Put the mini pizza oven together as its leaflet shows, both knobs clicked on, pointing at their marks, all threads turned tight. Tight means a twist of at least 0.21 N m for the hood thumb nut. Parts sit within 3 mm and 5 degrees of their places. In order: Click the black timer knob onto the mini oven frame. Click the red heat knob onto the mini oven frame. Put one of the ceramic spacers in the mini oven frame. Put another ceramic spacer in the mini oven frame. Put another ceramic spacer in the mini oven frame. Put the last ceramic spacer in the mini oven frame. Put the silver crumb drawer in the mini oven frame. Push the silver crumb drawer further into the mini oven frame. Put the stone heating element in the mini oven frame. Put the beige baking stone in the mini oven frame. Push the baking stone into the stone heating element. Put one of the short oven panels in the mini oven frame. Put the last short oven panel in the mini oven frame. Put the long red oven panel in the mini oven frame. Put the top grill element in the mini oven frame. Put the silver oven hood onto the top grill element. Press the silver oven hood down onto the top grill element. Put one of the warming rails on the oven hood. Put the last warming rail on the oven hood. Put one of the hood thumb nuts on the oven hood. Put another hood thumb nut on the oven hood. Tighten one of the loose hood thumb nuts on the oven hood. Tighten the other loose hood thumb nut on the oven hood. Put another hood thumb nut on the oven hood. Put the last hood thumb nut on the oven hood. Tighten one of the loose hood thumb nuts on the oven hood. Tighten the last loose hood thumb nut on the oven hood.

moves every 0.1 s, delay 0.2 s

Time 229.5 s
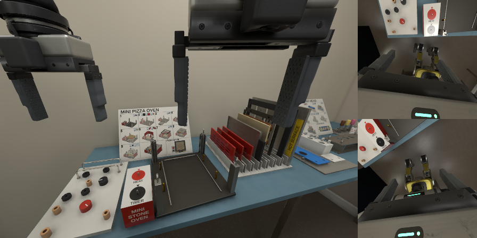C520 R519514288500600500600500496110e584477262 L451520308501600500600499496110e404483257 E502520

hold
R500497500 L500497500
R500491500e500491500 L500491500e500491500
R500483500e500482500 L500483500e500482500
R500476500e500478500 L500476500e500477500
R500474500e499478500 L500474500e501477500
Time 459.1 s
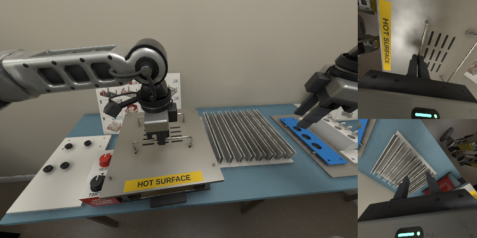C542 R587558315499600509454507412043e630530258 L491572307500600500488500599005e419523297 E492542

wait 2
L500499500
L499498499
L498498499
L498499499499500500500
L498502500
L499504500
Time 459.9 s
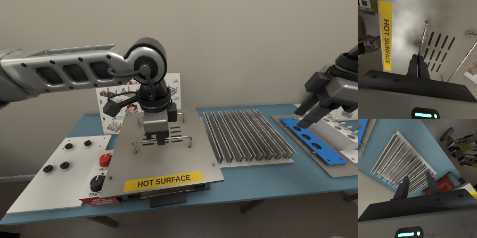C542 R587558315499600509454507412043e630530258 L490572307500600500488500599005e419523296 E492542

L500505500
L500505500
L500505500
L500504500500500500520
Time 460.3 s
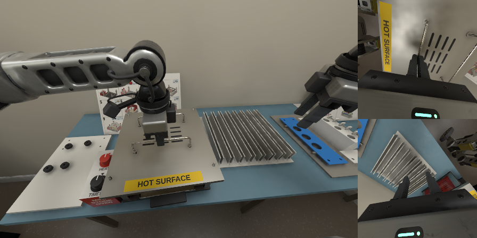C542 R587558315499600509454507412043e630530258 L490573307500600499488501599005e418524297 E492542

hold
L500501500
hold
hold
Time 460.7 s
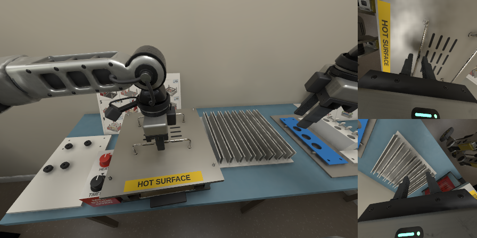C542 R587558315499600509454507412043e630530258 L490575307500600499488501599025e418524297 E492542

hold
L500494500
L499488500
L494481500500500501500
L486477500500500502518
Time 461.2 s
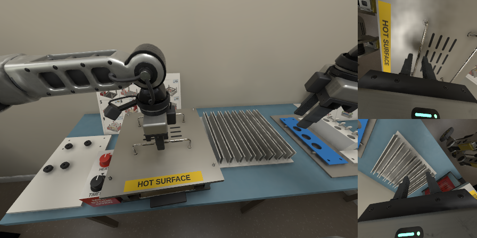C542 R587558315499600509454507412043e630530258 L490572307500600499488501599025e418523296 E492542

L473482501500500503500
L460490501499500505500
L451496501499500505500
L447499501499500505500e465494475
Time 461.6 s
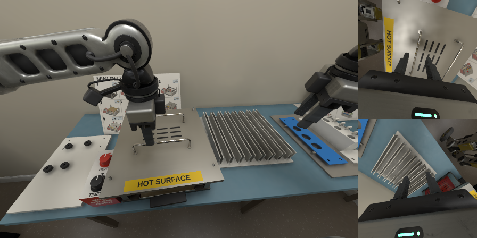C542 R587558315499600509454507412043e630530258 L479565308496600499488500599043e411520292 E492542

L445500502499500506500e465490471
L445500502499500506500e470495472
L445500502499500506500e471500471
L445500502499500506500e473497469
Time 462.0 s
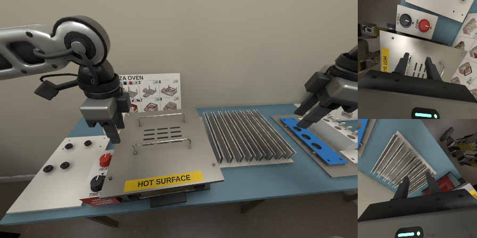C542 R587558315499600509454507412043e630530258 L455565309488599498488501599043e396518281 E492542

L447502501499500506500e477497470
L450505501500500505500e480502472
L452513502500500505500
L453521502499500506500
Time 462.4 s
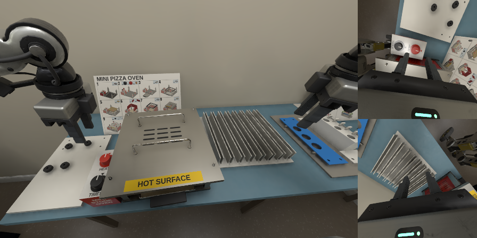C542 R587558315499600509454507412043e630530258 L432566309480598497488501599043e385518268 E492542

L455528501499500506500
L457531501500500506500
L458533501500500506500
L458533501499500506500
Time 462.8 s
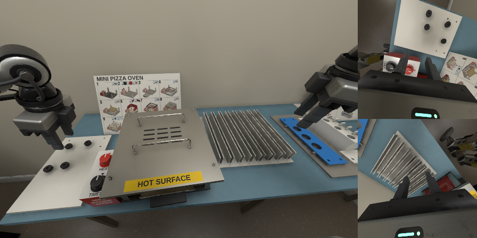C542 R587558315499600509454507412043e630530258 L413577310473596496488500599043e379524259 E492542

L458533501499500506500
L458533501500500505500
L459532501500500505500
L460531501500500505500
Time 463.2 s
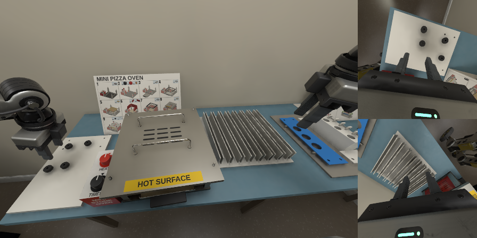C542 R587558315499600509454507412043e630530258 L392593311464593495488501599043e376530252 E492542

L465529501500500505500
L471527501500500504500
L481520501
L490512500
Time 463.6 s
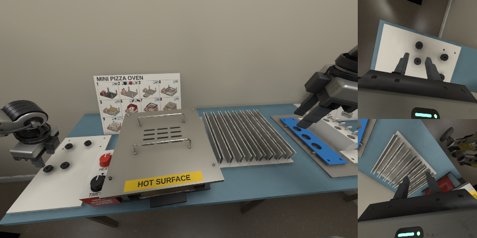C542 R587558315499600509454507412043e630530258 L379604312459591494488500599043e375534250 E492542

L496505500
hold
hold
hold
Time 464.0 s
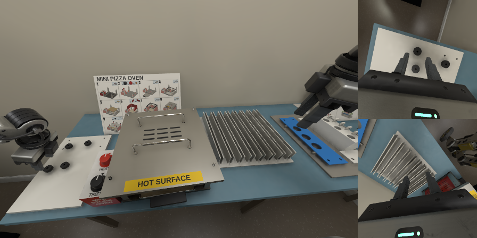C542 R587558315499600509454507412043e630530258 L376608312458591495488500599043e375535250 E492542

L499504500
L497510499
L494517499
L491522499
L491521499500501501500
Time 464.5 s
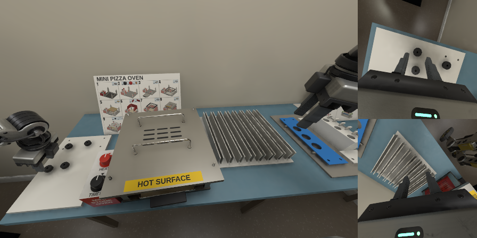C542 R587558315499600509454507412043e630530258 L375612311458591495488500599043e376536250 E492542

L493517499
L495511499
L497506499
hold
